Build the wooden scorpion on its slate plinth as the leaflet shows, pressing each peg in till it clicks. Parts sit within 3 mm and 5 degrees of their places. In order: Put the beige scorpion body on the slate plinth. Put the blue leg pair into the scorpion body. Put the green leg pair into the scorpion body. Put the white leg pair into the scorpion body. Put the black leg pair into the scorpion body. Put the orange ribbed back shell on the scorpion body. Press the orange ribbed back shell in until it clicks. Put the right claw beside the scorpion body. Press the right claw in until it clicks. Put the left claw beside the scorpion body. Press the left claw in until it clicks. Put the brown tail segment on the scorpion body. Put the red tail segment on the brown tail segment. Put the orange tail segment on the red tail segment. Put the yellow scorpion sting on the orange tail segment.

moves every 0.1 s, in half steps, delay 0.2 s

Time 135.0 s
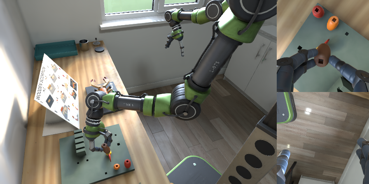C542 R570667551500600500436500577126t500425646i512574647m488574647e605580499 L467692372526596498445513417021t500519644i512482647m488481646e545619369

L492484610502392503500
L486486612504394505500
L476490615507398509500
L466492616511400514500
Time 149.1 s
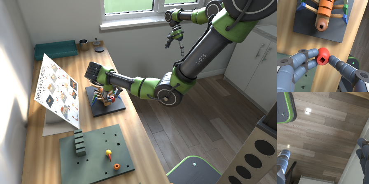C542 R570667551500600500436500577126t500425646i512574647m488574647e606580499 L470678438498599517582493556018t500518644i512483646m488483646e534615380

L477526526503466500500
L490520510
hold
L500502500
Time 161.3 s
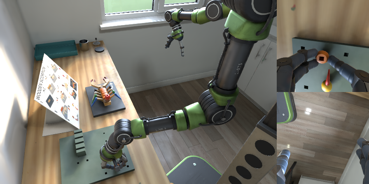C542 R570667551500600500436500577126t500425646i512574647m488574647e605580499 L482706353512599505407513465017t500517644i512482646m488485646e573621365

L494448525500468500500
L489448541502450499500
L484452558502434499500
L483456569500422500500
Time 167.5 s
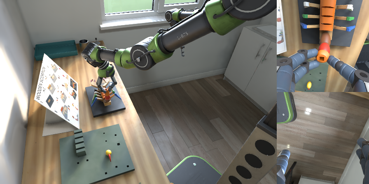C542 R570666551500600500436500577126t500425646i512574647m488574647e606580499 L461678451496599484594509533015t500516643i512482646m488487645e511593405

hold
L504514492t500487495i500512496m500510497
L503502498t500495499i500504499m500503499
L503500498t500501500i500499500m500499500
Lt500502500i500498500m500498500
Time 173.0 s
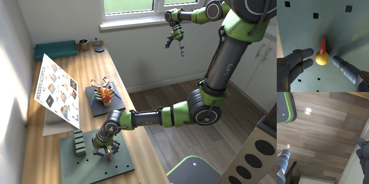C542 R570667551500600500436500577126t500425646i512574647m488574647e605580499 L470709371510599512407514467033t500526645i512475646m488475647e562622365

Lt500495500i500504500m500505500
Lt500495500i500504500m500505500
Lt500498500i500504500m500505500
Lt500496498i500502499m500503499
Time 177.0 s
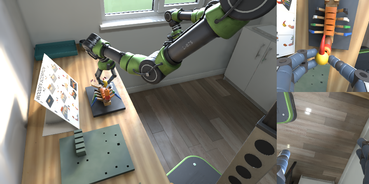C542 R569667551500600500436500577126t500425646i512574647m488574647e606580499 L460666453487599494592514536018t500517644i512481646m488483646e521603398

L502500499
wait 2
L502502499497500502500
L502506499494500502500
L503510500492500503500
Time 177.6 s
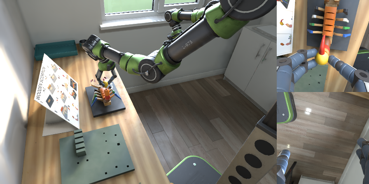C542 R570667551500600500436500577126t500425646i512574647m488574647e606580498 L460667453488599495592513538018t500517644i512481646m488483646e520603398

L502510499
L503510500497500502500
L503510498
L503512498
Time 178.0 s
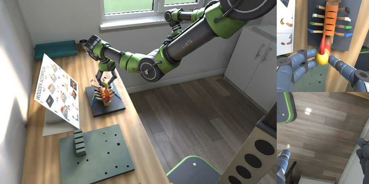C542 R570667551500600500436500577126t500425646i512574647m488574647e606580499 L460669454487599491591516537018t500517644i512481646m488483646e520602399

L503512498
hold
hold
hold
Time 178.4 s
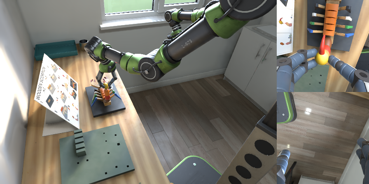C542 R570667551500600500436500577126t500425646i512574647m488574647e606580498 L460671453486599491591516537018t500518644i512481646m488483646e520602399

hold
L502504499
L503510498
L502512496
L503514495
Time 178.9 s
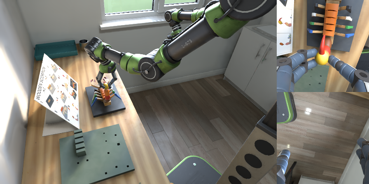C542 R570667551500600500436500577126t500425646i512574647m488574647e606580499 L460672453486599491591516537018t500518644i512481646m488483646e520602399

L505518493
L505522493
L504526492
L505530491t500481492i500515495m500515495
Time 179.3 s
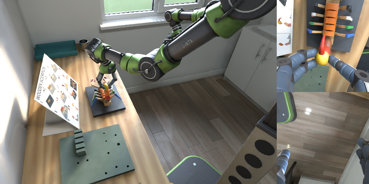C542 R570667551500600500436500577126t500425646i512574647m488574647e606580499 L460673453486599491591517537018t500517644i512481646m488483646e520602400

hold
hold
Lt500484493i500512496m500519493
L505500493500500500500
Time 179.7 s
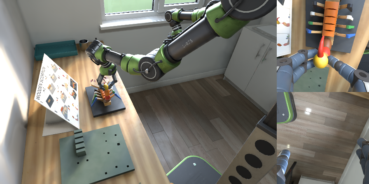C542 R570667551500600500436500577126t500425646i512574647m488574647e606580499 L460676453486599491591517537015t500515643i512483645m488481646e520602400

hold
L502500493t500487495
hold
L502498499
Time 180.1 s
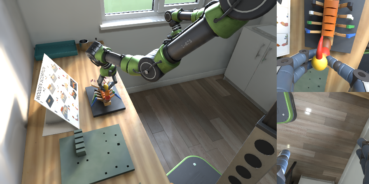C542 R570667552500600500436500577126t500425646i512574647m488574647e606580498 L461677453486599491591516537012t500512642i512485645m488482646e520602399

L503498498
hold
hold
L503498498
hold
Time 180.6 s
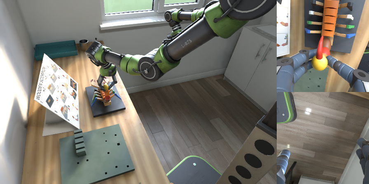C542 R569667551500600500436500577126t500425646i512574647m488574647e606580498 L461677453487599491591516537012t500513643i512485645m488482646e520602400

hold
Lt500487495m500519492
Lt500491497i500507497m500514495
Lt500497499i500502499m500504499
Lt500501500i500499500m500499500
Lt500502500i500498500m500498500
Lt500503500i500497500m500497500
Lt500505501i500496500m500496500
Lt500517501i500485500m500487499
Lt500522502i500479500m500483500
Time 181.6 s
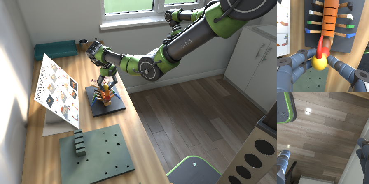C542 R570667551500600500436500577126t500425646i512574647m488574647e606580498 L461677453487599490591516537018t500516643i512481646m488479647e520602400

Li500484501m500487500
hold
Li500498500
hold
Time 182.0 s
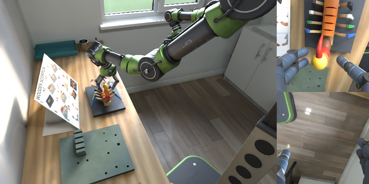C542 R570667551500600500436500577126t500425646i512574647m488574647e606580498 L461677453486599490591516537056t500537645i512463647m488464647e520602400

Lt500501500
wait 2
L502478496
L502458493
L502438493
L502430496
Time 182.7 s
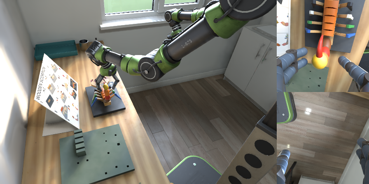C542 R569667551500600500436500577126t500425646i512574647m488574647e606580499 L461675453486599490591516537059t500539645i512462646m488463647e520602399

L502428509501500502500
L503434523504500502500
L504444550514500505500
L504454576523500510500
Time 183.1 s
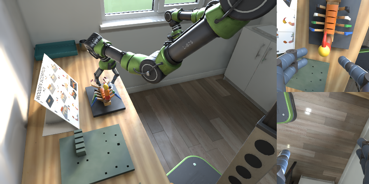C542 R570667551500600500436500577126t500425646i512574647m488574647e606580499 L461664453486599491591517537059t500539645i512462646m488463647e521603398

L504460599531500514500
L502464610534500514500
L503466607534500514500
L503472594530500512500
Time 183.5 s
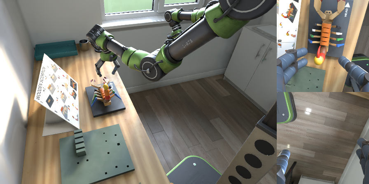C542 R569667551500600500436500577126t500425646i512574647m488574647e606580499 L461658464482598501591517539059t500539645i512462646m488463647e522603401

L504478573523500510500
L503484553518500506500
L502488532
hold
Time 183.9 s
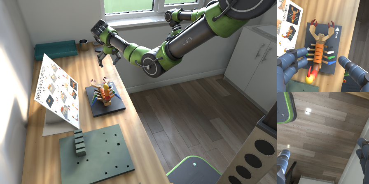C542 R570667551500600500436500577126t500425646i512574647m488574647e606580498 L461653482474595518589516542059t500539645i512462646m488463647e523601404

hold
hold
hold
hold
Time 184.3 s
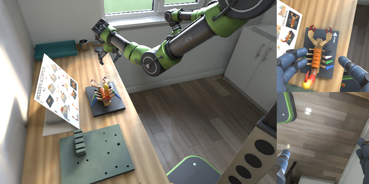C542 R570667551500600500436500577126t500425646i512574647m488574647e606580498 L461652485474594521589515542059t500539645i512462646m488463647e523601405

hold
hold
hold
hold
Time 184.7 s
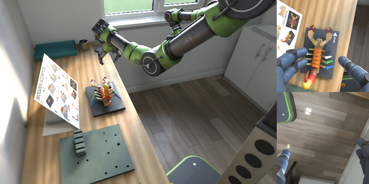C542 R570667551500600500436500577126t500425646i512574647m488574647e606580498 L461652485474594521589515542059t500539645i512462646m488463647e523601405

hold
hold
hold
hold
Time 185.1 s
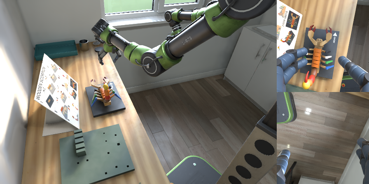C542 R570667551500600500436500577126t500425646i512574647m488574647e606580498 L461652485474594521589515542059t500539645i512462646m488463647e523601405

done
